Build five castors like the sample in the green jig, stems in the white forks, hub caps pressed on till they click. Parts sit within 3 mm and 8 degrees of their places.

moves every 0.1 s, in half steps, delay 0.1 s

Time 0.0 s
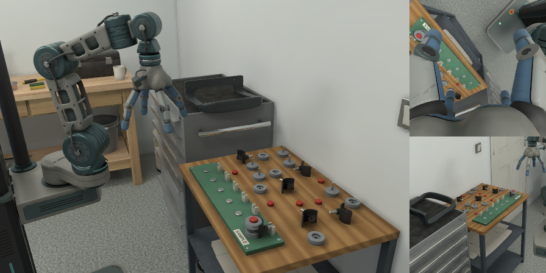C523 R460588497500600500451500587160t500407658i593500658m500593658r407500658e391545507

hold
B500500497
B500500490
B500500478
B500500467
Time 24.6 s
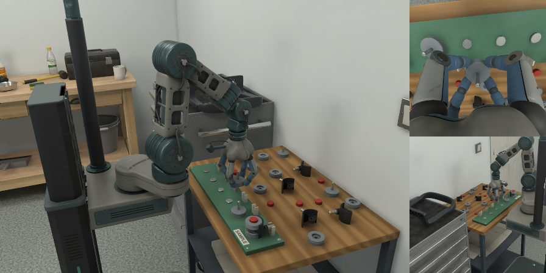C523 R521657522501600501552499585044t500469657i531500656m500532657r468500657e476545494

R466546462e500508490
R484542485e513512504
R496534497e519514509
R498526498e518512511
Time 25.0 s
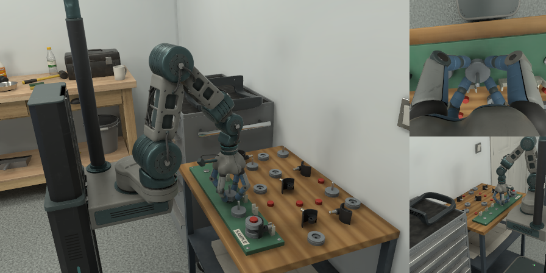C523 R515666516500600500552500585044t500469657i531500656m500532657r468500657e474546490

R500518500500500500500e513506508
Re506504503
hold
hold
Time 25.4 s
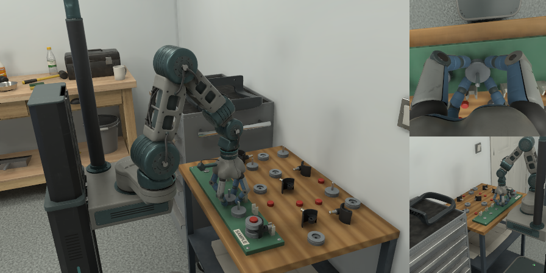C523 R515670516500600500552500585044t500469657i531500656m500532657r468500657e477548492

hold
Rt500508497i488500495m500487495r513500495
R500500500t500503500i496500499m500495499r504500499
Rt500499500i501500500m500501500r499500500
Rt500497500i503500500m500503500r497500500
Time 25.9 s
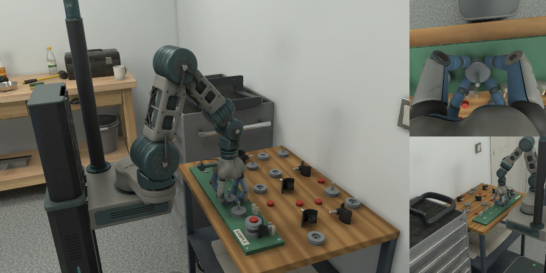C523 R515670516500600500552500585045t500468657i532500657m500533657r467500657e477548492

Rt500495500i505500500m500505500r495500500
Rt500493500i507500500m500507500r493500500
Rr495500500
hold
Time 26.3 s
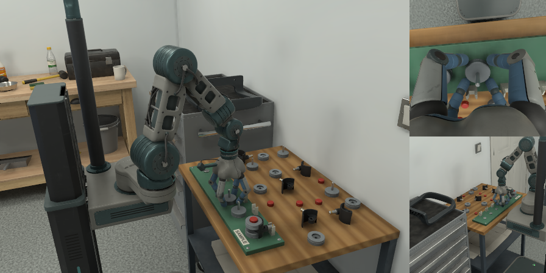C523 R515670516500600500552500585057t500462657i538500657m500538657r461500657e477548492

R500496500m500501500
R500480500
R502464500
R508454501
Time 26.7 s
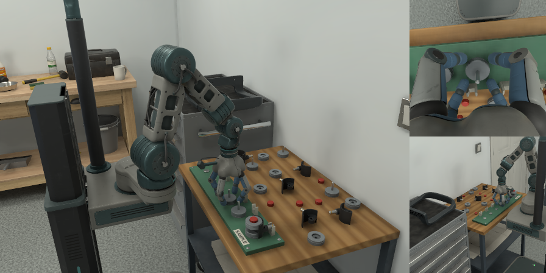C523 R515667516500600500552500585061t500460657i540500657m500540657r460500657e476547491

R518452503
R543460507500498500500
R573470510
R595482513500498500500
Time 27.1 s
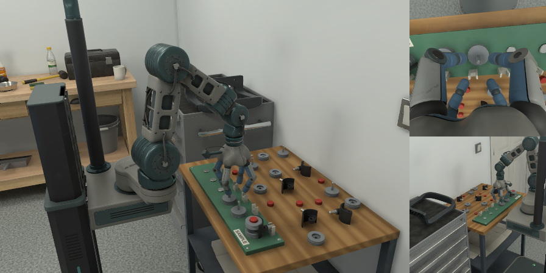C523 R521658517500600500551499586062t500460657i540500657m500540657r460500657e472546488

R605490513500496498500
R607496513501494496500
R607498515
R609500516501496496500e573532524
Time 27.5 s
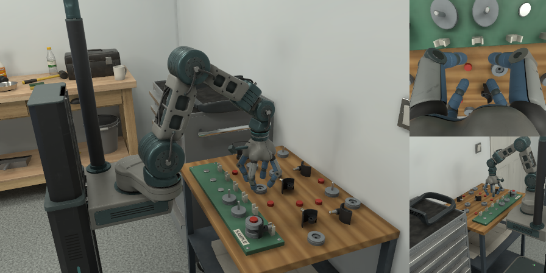C523 R543655519501600501549499587061t500460657i540500657m500540657r460500657e486549494

R609502516501494494500e571538522
R607502513501494494500
R609502516501496494500
R609502516501496496500
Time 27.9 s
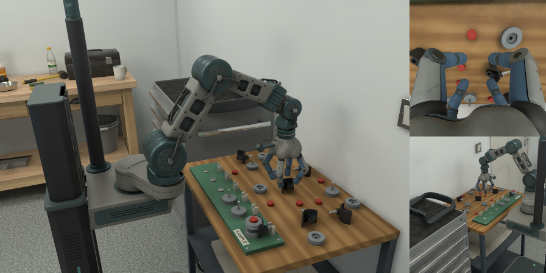C523 R563655522503600501546498589061t500460657i540500657m500540657r460500657e502557499

R609502514501496496500
R609502516501494494500
R607504517
R603510515499496496500
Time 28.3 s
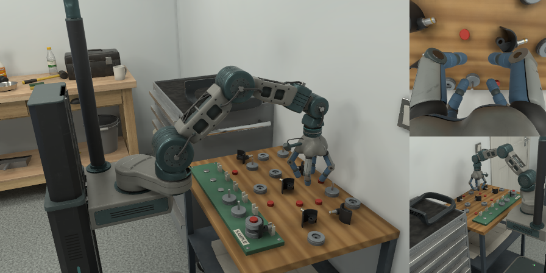C523 R586656525504600502543496590061t500460657i540500657m500540657r460500657e518566505

R593516513499498496500
R567520511501498496500
R541520507
R520514503
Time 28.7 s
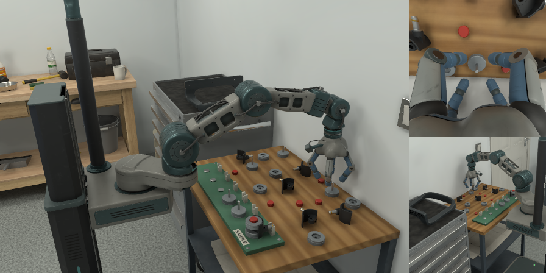C523 R606659528505600502540496591061t500460657i540500657m500540657r460500657e532579511

hold
hold
hold
hold
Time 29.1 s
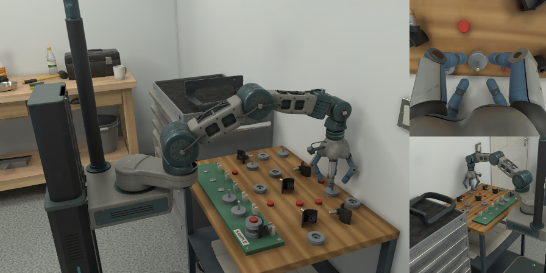C523 R607660528506600502540495591061t500460657i540500657m500540657r460500657e534582512

R506500503
R510502504
R507516505
R504530503
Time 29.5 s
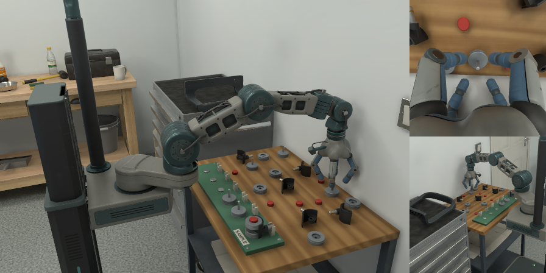C523 R609661528506600502541495591061t500460657i540500657m500540657r460500657e535583513

R500542500
R500544500e501520496
R500540500
R500534500
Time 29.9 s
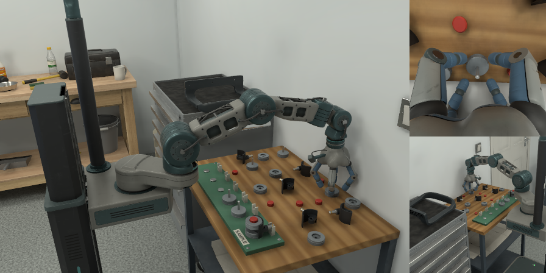C523 R609668529506600502541495591061t500460657i540500657m500540657r460500657e536587513

R500520500
hold
R500500500
hold
hold
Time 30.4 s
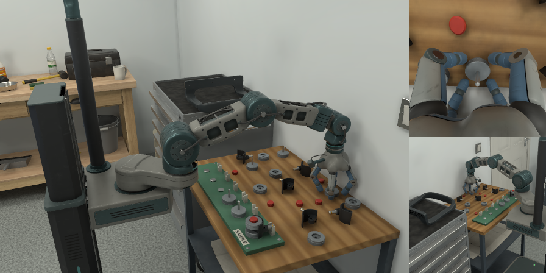C523 R609673529506600502541495591061t500460657i540500657m500540657r460500657e537589513

Rt500504500i496500500m500495500r504500500
hold
hold
Rt500504500i496500500m500495500r504500500
Rt500504500m500495500
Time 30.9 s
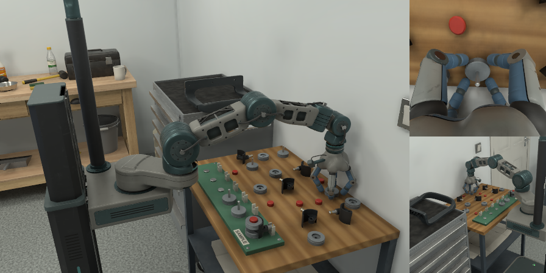C523 R609673529506600502541495591054t500463657i537500657m500537657r463500657e537589513

Ri496500500m500496500r504500500
Rm500497499
Rt500509497i486500495m500485494r514500495
Rt500517493i475500489m500473488r525500489
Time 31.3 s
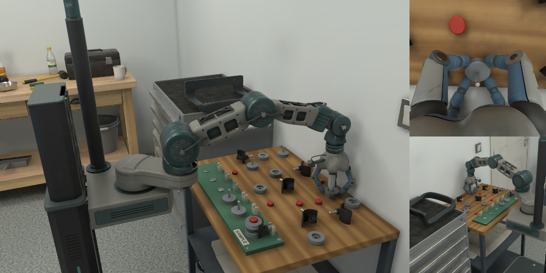C523 R609673529506600502541495591047t500467657i533500657m500532657r467500657e537589513

Rt500518492i473500488m500473487r526500488
R498490500t500515494i477500490m500476489r523500490
R498472500t500514494i478500490r521500490
R486456500i479500491m500478490r521500491
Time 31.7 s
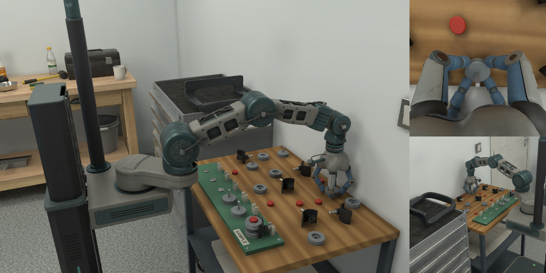C523 R609672529506600502541495591043t500468656i531500656m500531657r469500656e536588513

R461450502500502500500t500513495r520500491
R435454504
R412462506500502500500
R398474506500504502500
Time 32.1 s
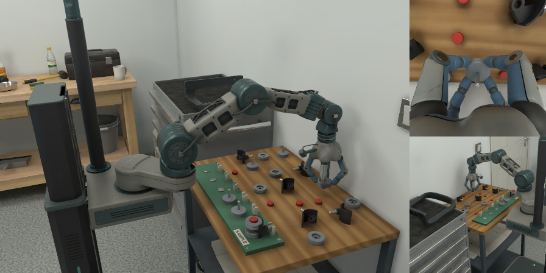C523 R599662529507600502541495591043t500468656i531500656m500531657r469500656e530578511

R390482506500504502500e419440475
R390488506500504502500
R390490506500504502500
R392492507502504502500
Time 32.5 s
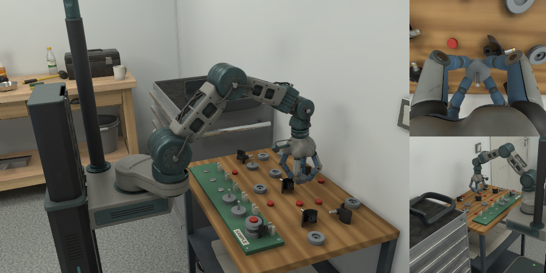C523 R576659530508600502544495590043t500468656i531500656m500531657r469500656e513564506

R392492507502504502500
R390492504500504502500
R390492506499504504500
R391492509499504504500
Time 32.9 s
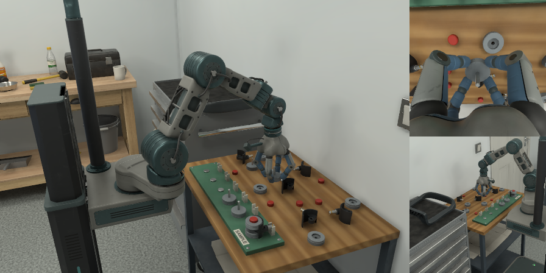C523 R553657532508600502547495588043t500468656i531500656m500531657r469500656e497554502

R392492507500506502500
R392494507
R392496507500504502500
R393504507
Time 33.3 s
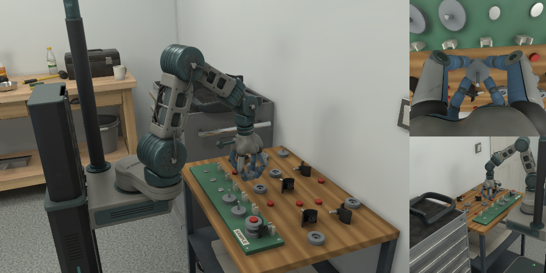C523 R531656533508600501550495587043t500468656i531500656m500531657r469500656e482548498

R395516507500504502500
R412530504
R441542503
R469544503
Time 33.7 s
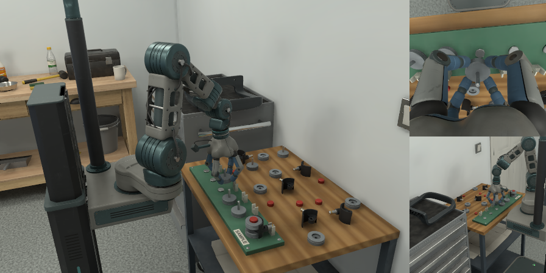C523 R512659534508600501552495585043t500468656i531500656m500531657r469500656e472545494

R488538502e511512522
R496528499502500502500
R498524498
R502518500
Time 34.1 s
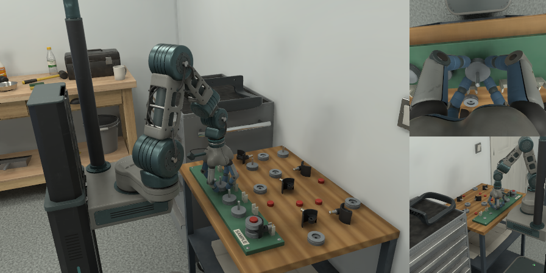C523 R508668535507600501552495585043t500468656i531500656m500531657r469500656e474547498

hold
hold
hold
hold
Rt500507498i489500496m500489496r510500496
